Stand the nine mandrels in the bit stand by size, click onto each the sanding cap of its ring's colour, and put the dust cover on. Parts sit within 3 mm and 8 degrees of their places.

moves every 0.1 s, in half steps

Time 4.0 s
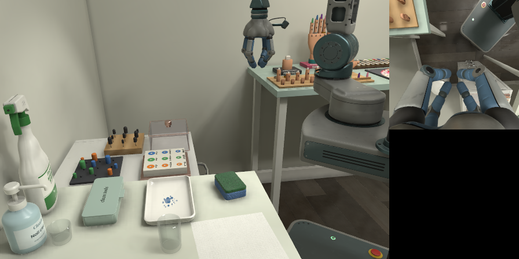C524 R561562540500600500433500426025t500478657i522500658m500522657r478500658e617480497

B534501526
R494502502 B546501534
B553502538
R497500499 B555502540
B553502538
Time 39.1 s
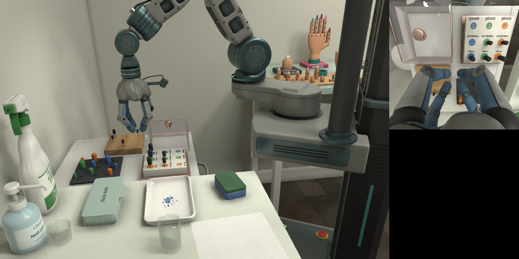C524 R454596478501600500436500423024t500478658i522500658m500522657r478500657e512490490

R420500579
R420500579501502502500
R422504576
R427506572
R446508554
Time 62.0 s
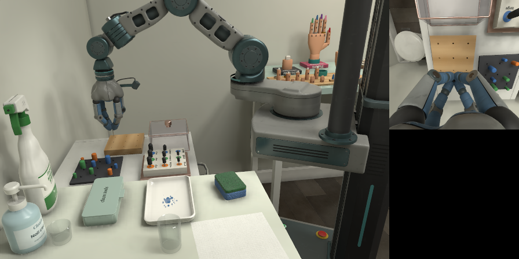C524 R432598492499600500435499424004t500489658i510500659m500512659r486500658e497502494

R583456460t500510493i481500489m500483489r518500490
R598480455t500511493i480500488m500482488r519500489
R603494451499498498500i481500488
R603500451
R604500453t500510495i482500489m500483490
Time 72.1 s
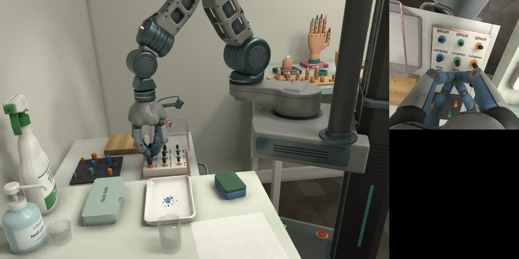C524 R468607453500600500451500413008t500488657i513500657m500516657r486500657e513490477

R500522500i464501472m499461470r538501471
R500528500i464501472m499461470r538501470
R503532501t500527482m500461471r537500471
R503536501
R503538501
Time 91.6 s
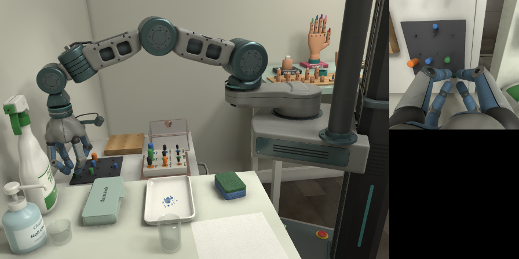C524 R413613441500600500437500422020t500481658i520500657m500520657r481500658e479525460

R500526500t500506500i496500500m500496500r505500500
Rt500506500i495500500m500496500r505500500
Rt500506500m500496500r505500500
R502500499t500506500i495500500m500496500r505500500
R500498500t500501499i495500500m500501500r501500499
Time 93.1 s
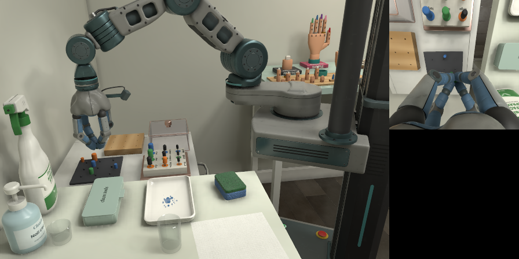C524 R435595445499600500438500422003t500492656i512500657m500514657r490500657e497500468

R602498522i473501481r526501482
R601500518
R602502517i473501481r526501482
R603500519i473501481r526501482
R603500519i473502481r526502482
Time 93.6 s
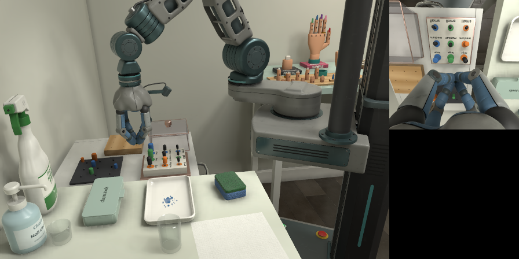C524 R463594450499600500438499422003t500492656i512500657m500514657r490500656e516488477

R601500520i473502481r526502482
R599502519i473502481r526502482
R592504517i473502481m500470479r526502482
R568508511i473502481r526502482
R541512508t500515491i473502481r526502482
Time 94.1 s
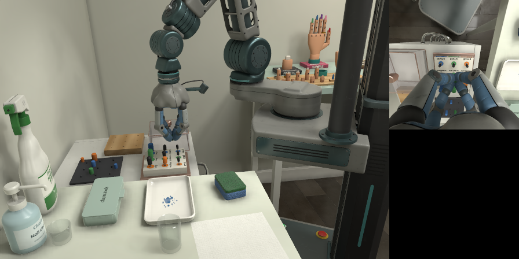C524 R487595455499600500438499422003t500492656i512500657m500514657r490500656e532482485

R518508504i473502481m500470480r526502482
Ri473503481r526503482
Ri472503481r526503482
Ri472503481r526503483
R500502500i472503480r526503482
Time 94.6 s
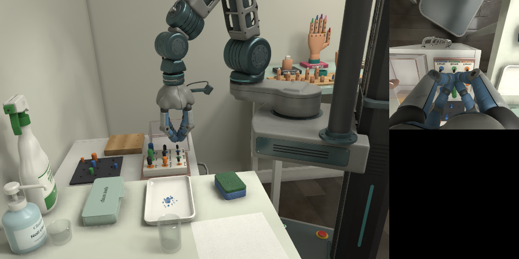C524 R489596456500600500438500422003t500492656i512500657m500514657r490500657e532482485

R500514500i472503480r526503482
R499526503i472503480r526503482
R497536503i472503480m501470479r526503482
R500540504i472503480m501470479r526503482
R501532502i472503480m501470479r526503482
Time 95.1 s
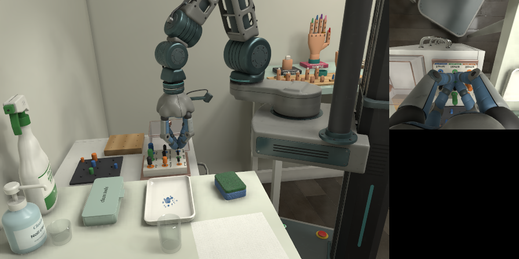C524 R489604456500600500438500422003t500492656i512500657m500514657r490500657e527483482

R500520500t500514491i472503480m501470479r526504482
Ri472504480m501470479r526504482
R498502501i472504480m501470479r526504482
Rt500514492i472504480m501470479r526504482
R500500500i472504480m501470479r525504482
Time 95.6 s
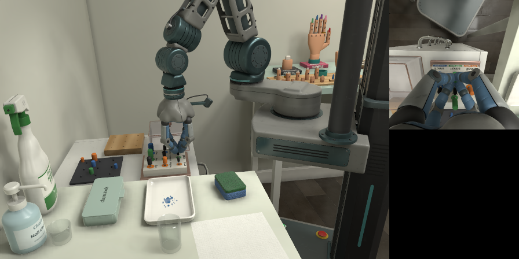C524 R489606456500600500438500422003t500492656i512500657m500514657r490500657e526484481

Ri472504480m501469479r525504482
R502502499t500517489i468504475m501464472r530504478
R502506499t500523484i461503466m501457463r537503469
R502512499t500524483i460503464m501456461r538503467
R500516500i460503464r538503467
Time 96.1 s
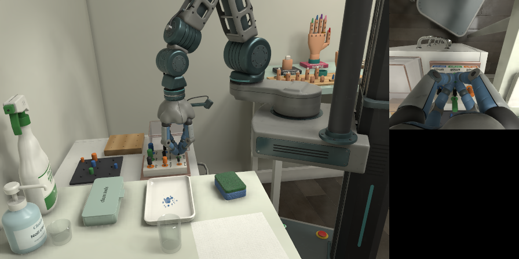C524 R489608456500600500438500422003t500492656i511500656m500514657r491500656e525484480

R500518500t500523484i460503464m501457463r538503468
R500520500i460503465r537503469
R500526500t500522485i459503464m501457462r536504469
R502530499t500526481i460500466m500459466r538500467
R502534499
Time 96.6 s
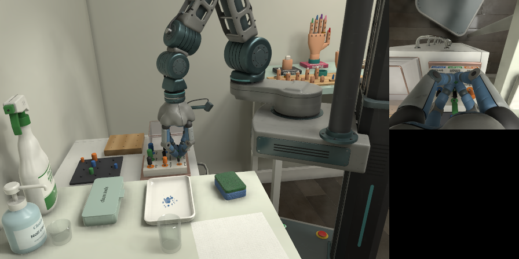C524 R489609456499600499438499422002t500493655i512500656m500514656r492500655e523485479

R502534499
hold
hold
R502520499
R502510499t500519487i468500477m500467477r529500478
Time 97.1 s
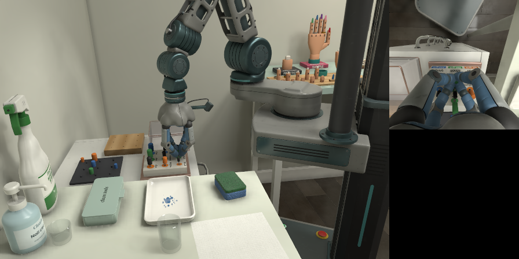C524 R489609456500600499438499422002t500493655i512500656m500514657r492500655e523485479

R502506499t500507497i488500494m500488494r511500494
R502502499t500499500i501500500m500501500r499500500
R501500497t500497500i503500500m500503500r497500500
R502498499t500496499i505500499m500504499r496500499
R500488500t500491500i507500499m500506499r493500500
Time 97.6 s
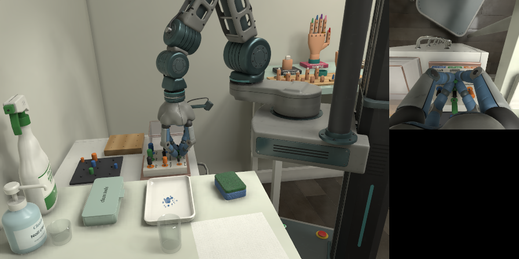C524 R489608456500600500438500422010t500489655i516500656m500518657r487500655e524485479

R496472501t500489501i505500500m500505500r491500501
R477458500t500493502i502500501m500501501r493500502
R454452498r497500502
R428466495500506500500t500500501i500500501r499500501
R411484495500512500500
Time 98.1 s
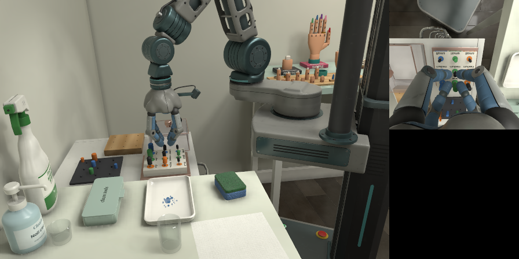C524 R478599455500600500436500424021t500480657i520500657m500520657r480500657e525484482

R402498496500520500500
R400500495501526502500
R400502495501528502500
R402504494501528502500
R407510496501528502500
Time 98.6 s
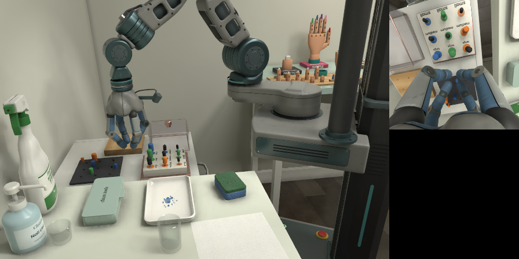C524 R451599454501600500419500441021t500480657i520500657m500520658r480500657e508492475

R418518496501526502500
R444526497501522502500
R471526498499516503500
R491514499499508503500
hold
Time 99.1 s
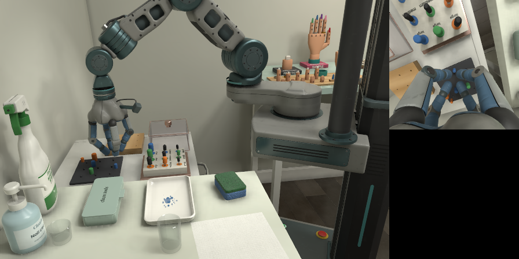C524 R441604453500600500411500454021t500480657i520500657m500520658r480500657e498499472

R499500498
hold
R500504500500502500500
R500516500500504500500
R500532500500506500500
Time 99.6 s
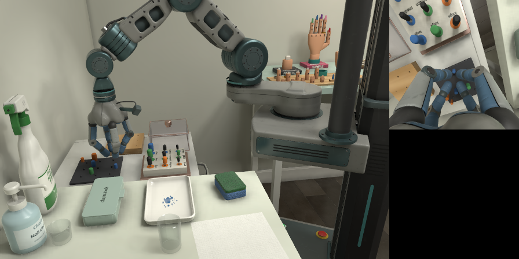C524 R440606453500600500411500455021t500480657i520500657m500520658r480500657e497499472

R500546500500508500500
R503552501500506500500t500504500i495500500m500495500r505500500
R503542501
R500526500t500504500i495500500m500495500r505500500
R500512500t500505500i495500500m500495500r505500500
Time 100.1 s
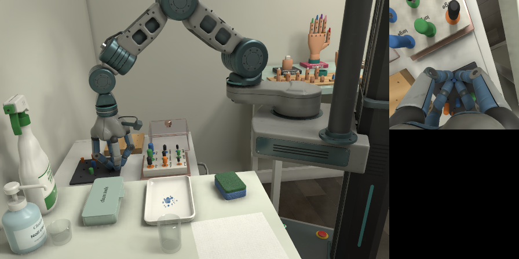C524 R441616453500600500409500458012t500484657i515500658m500515658r485500657e493504470

Ri495500500m500495500r505500500
Rt500505500i495500500m500495500r505500500
R500496500t500501500i498500499m500498499r502500499
R500484500t500507496i487500493m500487493r512500493
R500464500t500514491i477500485m500477485r523500485
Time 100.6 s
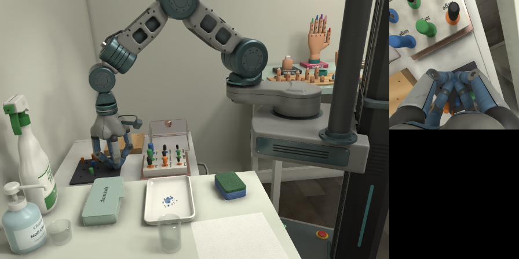C524 R441614453500600500409500458005t500488657i512500658m500512658r488500657e493504470

R503432501t500519488i471500480m500471480r529500480
R510410505
R538416511500496500500t500517490
R571438518500492500500r527500481e573450535
R594466525500488500500
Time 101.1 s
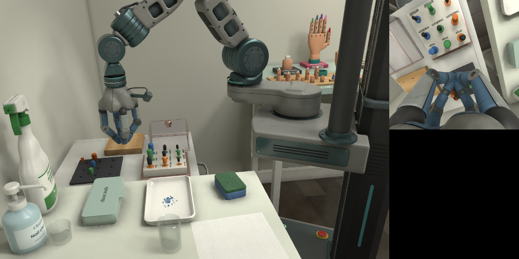C524 R451595456499600500411499455003t500489656i511500657m500511657r489500657e506492476

R605486529499484498500
R608498526501480497500
R608500526501480497500
R607502529499482498500
R600504527499482498500
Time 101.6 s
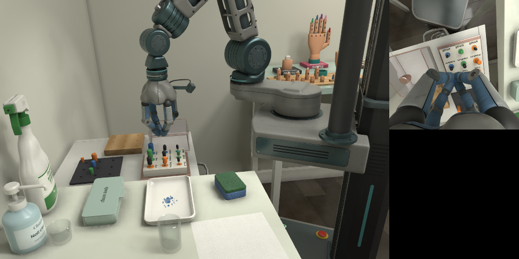C524 R479595464499600500420499440003t500489656i511500657m500511657r489500657e527483486

R575510519501484497500
R547512512501488497500
R521508505
hold
hold
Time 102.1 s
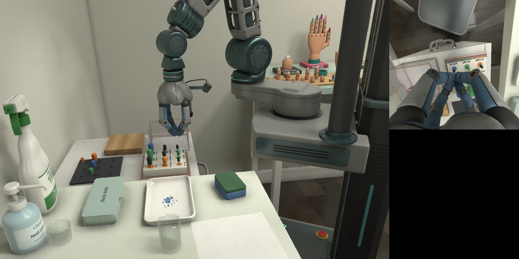C524 R488596466500600500424500435003t500489656i511500657m500511657r489500657e535481490

hold
R498514501
R496528500
R496538500
R498540501
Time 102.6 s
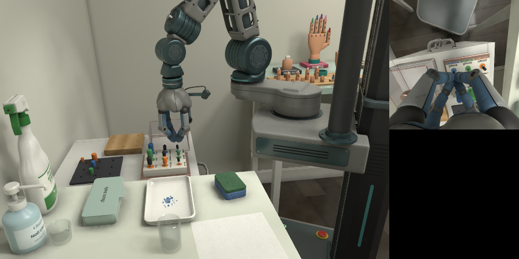C524 R488603466500600500424500435003t500489656i511500657m500511657r489500657e530482487

R500532500
R500520500
R500508500
hold
hold
hold
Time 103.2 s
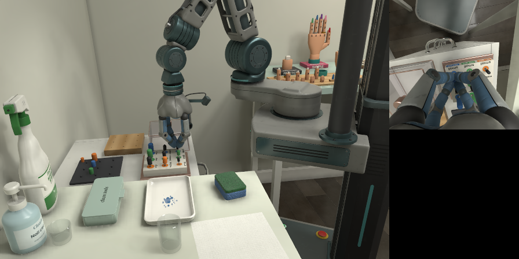C524 R488606466500600500424500435003t500489656i511500657m500511657r489500657e526484485

R502506499t500524483i462500469m500462469r537500470
R502512499t500526481i460500465m500460465r539500466
R501516497r540500466e490510502
R502518499i460500465m500459464
R503518501
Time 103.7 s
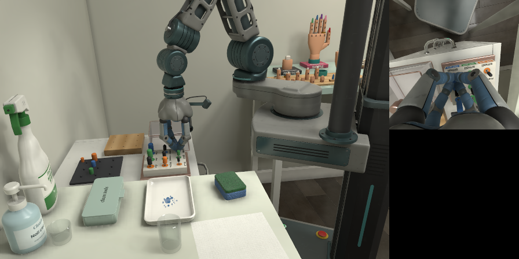C524 R488609466500600500424500435002t500490655i511500656m500511657r489500657e525485485

R500524500m500460465
R500530500r540500465
R503534501
hold
R502532499
hold
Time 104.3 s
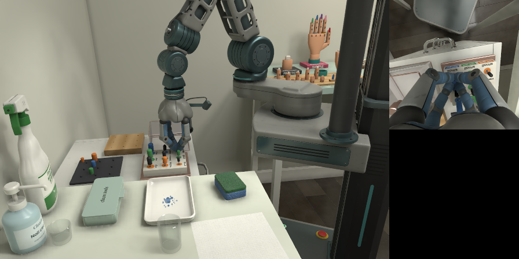C524 R488610465499600500424499435002t500490655i510500656m500511656r489500656e524485485

hold
R503520501
R503510501t500520487i469500476m500468476r532500476
R502506499t500507496i488500493m500488493r512500493
R502502499t500499500i501500500m500501500r499500500
R501500502t500497500i503500500m500503500r497500500
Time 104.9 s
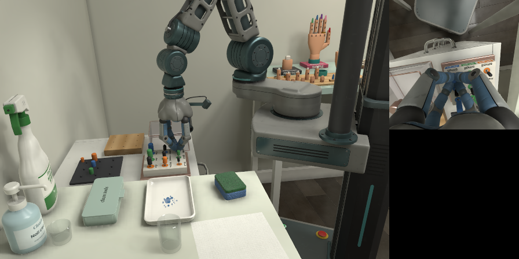C524 R488609465500600500424500435005t500488655i512500657m500512657r488500657e525485485

R501498502t500495500i505500500m500504500r496500500
R500484500t500492501i508500500m500508500r492500500
R496468500t500492501i508500500m500508500r492500500
R471456491t500496502i505500501m500505501r495500501
R444454482
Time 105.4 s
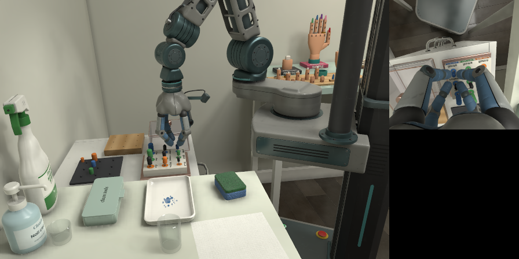C524 R486603465500600500424500435023t500479657i521500657m500521657r479500657e528484487

R418468475500504500500t500500501
R404488472500510500500
R397498470500516500500
R395500469500520500500
R397500470501522502500
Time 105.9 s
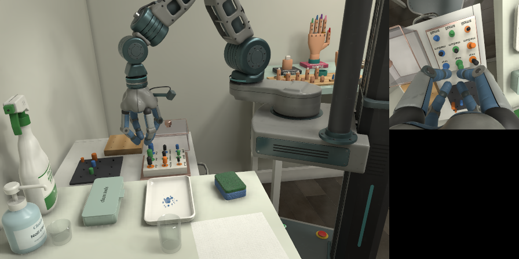C524 R461598457501600500418501443023t500479658i521500658m500521658r479500658e513489479

R397502470501524502500
R397502470499524503500
R397502470499522503500
R399508469501522502500
R408514470501522502500
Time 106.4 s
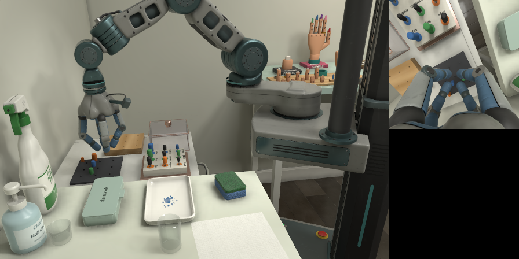C524 R433599449501600500407501462023t500479658i521500658m500521658r479500658e494502469

R435522479499518503500
R464524490499512503500
R486516497
R496506500501502502500
R500500500
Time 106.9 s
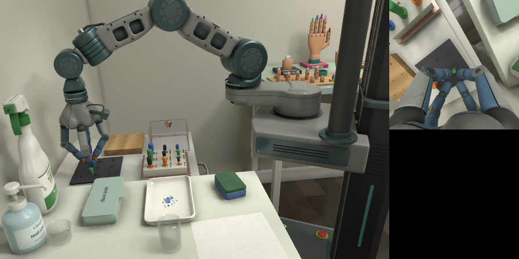C524 R424604446501600500404501472023t500479658i521500658m500521658r479500658e487510465

hold
R500502500
R501516502
R501532502
R500546500
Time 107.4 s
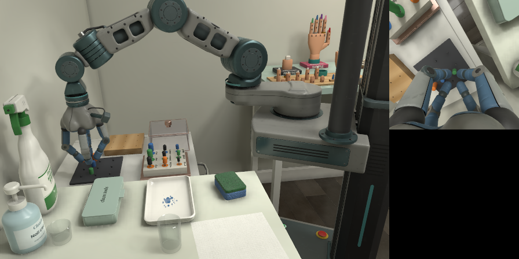C524 R424607446500600500404500472023t500479658i521500658m500521658r479500658e486512465

R500552500t500505500i495500500m500494500r505500500
R500542500
R500526500t500505500i495500500m500494500r505500500
R500510500t500506500i495500500m500494500r505500500
R500502500t500505500i495500500m500494500r505500500
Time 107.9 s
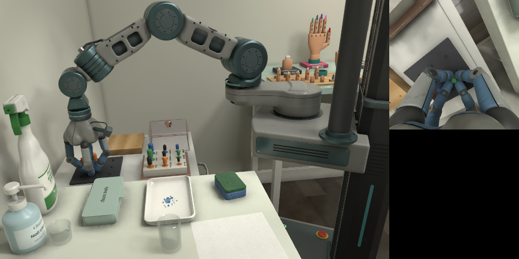C524 R424616446500600500404500472011t500485658i516500658m500515658r484500658e484516464

Rt500501500i495500500m500499500r505500500
R500498500t500505497i494500497m500492496r507500497
R500486500t500515492i481500488m500478487r520500488
R500468500t500523486i469500478m500467477r532500477
R503438501t500525484i466500474m500463472r535500473
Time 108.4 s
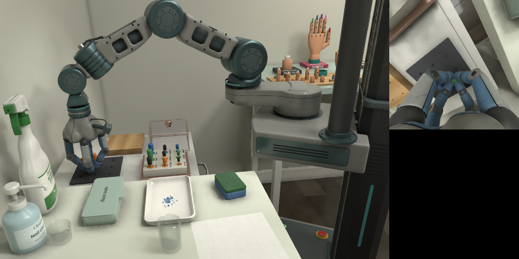C524 R424613446500600500404500472006t500488657i513500657m500513658r487500658e485514465

R507416502t500524484i467500475r534500474
R529414504500494500500m500464473
R558430508500490500500t500523485
R584456514500484500500
R597480515499480498500e571446536
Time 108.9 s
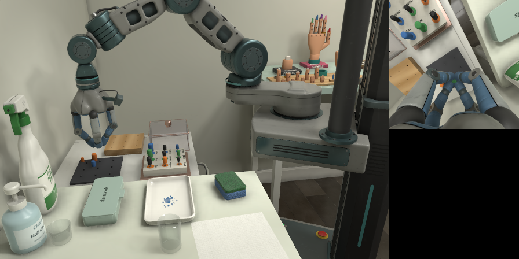C524 R435594448499600500406499465006t500488657i512500657m500513658r488500657e497499469

R604494515499478498500
R606500514501478497500
R606500514501478497500
R604502515499478498500
R602502516499476498500
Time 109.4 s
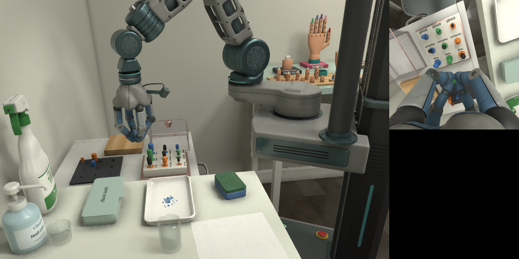C524 R463594452499600500415499447006t500488657i512500657m500513658r488500657e517487478

R594504512501478497500
R569508508501482497500
R543512506499488498500
R518508504499494498500
hold
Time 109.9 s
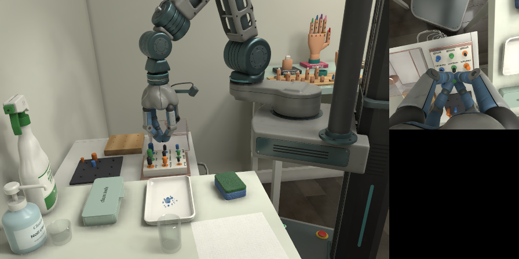C524 R479595454500600500424500435006t500488657i512500657m500513658r488500657e526484482

R500500500
R500502500500500500500
hold
R500500500
R500500500
R499512498
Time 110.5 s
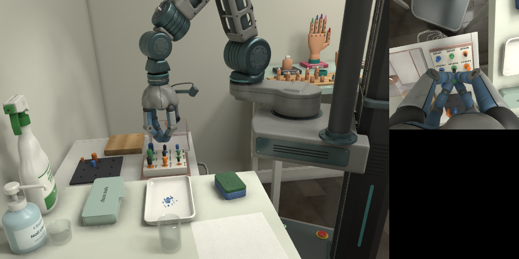C524 R479596454500600500424500435006t500488657i512500657m500513658r488500657e526484482

R497524499
R497534499
R500538500
R500532500
R500520500
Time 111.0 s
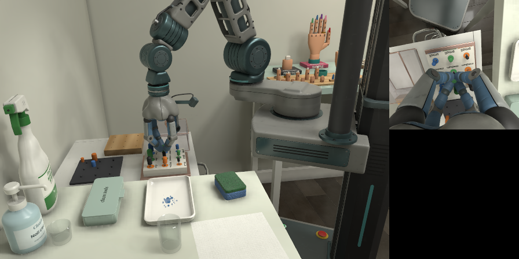C524 R478604454500600500424500435006t500488657i512500657m500513658r488500657e521486479

hold
hold
R500500500
hold
Rt500522486i467501476m500463472r534501474
Rt500523485i466501474m500462470r535501472
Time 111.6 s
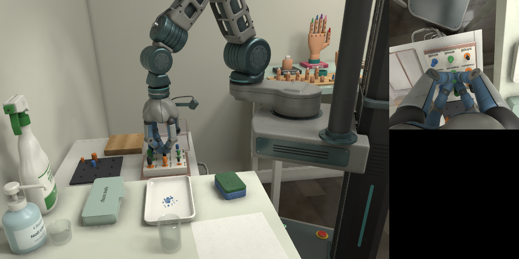C524 R478605454500600500424500435006t500488657i512500657m500513658r488500657e520486479

R500506500t500524484i464501472m500461468r537501470
R501516502i464501472r537501470
R501522502i464501472r537501470
R503522501i464501472m500461468r537501470
R502520499i464501472r537501470
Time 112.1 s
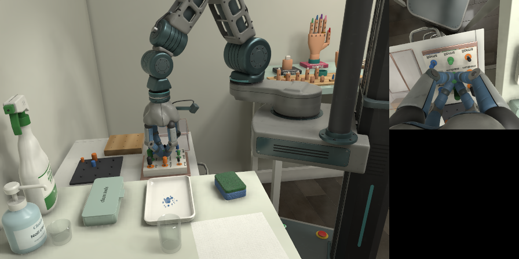C524 R478608454499600500424499435005t500488657i512500657m500512657r488500657e518487478

R501524502
R503530501t500526483i464500471m500462470r536500471
R503536501
R503536501
hold
hold
